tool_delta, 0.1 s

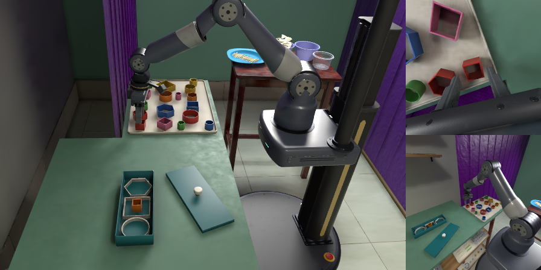R -194 696 1140, -5 100 0, -1 0 -100, 48. Base. Camera 754, 3 56 83, 100 -6 0

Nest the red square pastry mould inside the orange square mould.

R500500502 B500500500
